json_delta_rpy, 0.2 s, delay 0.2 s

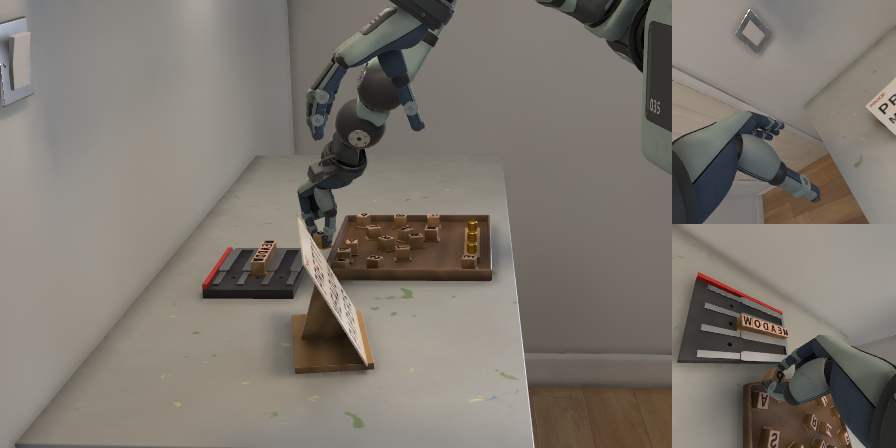R 539 -291 68, -4 0 -100, 56 -83 -2, 8, tips 13 23 104, 13 50 105, 5 38 53, -8 36 47. L 521 214 328, 0 0 -100, -100 0 0, 81, tips 13 10 103, 18 -89 104, 3 -89 105, -11 -90 102. Base. Camera 642 1304 540, -8 -96 -28, -100 9 -4

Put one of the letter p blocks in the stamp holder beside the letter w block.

{"right": {"position": {"x": 21.1, "y": 14.8, "z": -3.3}, "rotation": {"roll": -0.1, "pitch": -0.1, "yaw": 13.1}, "grip": 0.00}, "left": {"position": {"x": 0.0, "y": -0.3, "z": 0.0}}}
